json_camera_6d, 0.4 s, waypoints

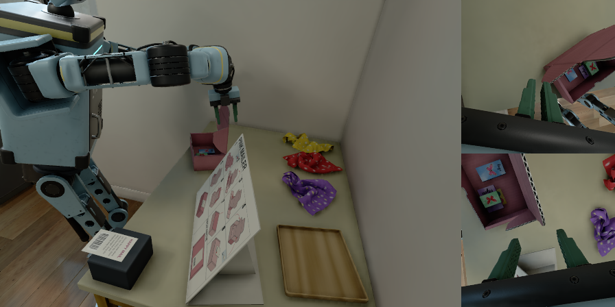R -14 -132 1024, 11 82 56, 99 -15 4, 56. L -54 -268 1287, 15 96 23, -56 28 -78, 10. Base. Camera 652, 7 -86 -51
{"right": {"position": [-0.014, -0.132, 1.024], "rotation": [-0.119, -0.550, 0.827, 0.987, -0.154, 0.039], "gripper": 0.056}, "left": {"position": [-0.054, -0.268, 1.287], "rotation": [0.817, 0.005, -0.577, -0.556, 0.275, -0.785], "gripper": 0.010}, "base": [0.000, 0.000, 0.000]}

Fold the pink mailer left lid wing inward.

{"right": {"position": [-0.023, -0.167, 1.085], "rotation": [-0.198, -0.516, 0.833, 0.980, -0.085, 0.180], "gripper": 0.028}, "left": {"position": [-0.051, -0.263, 1.309], "rotation": [0.954, -0.223, -0.202, -0.183, 0.103, -0.978], "gripper": 0.010}, "base": [0.000, 0.000, 0.000]}
